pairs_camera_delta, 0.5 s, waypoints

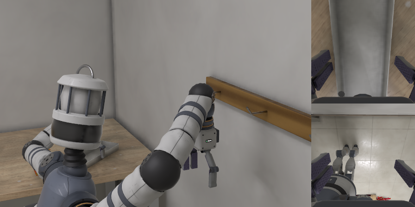R 123 203 1292, 1 96 27, 38 24 -89, 120. L -284 227 2077, 11 89 44, 88 11 -45, 120. Camera 1667, -1 -96 -27

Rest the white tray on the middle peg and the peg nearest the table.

R: position x=+0 y=+0 z=+0 | L: position x=-13 y=+5 z=-19 rotation rx=-0.1 ry=+0.0 rz=+0.0
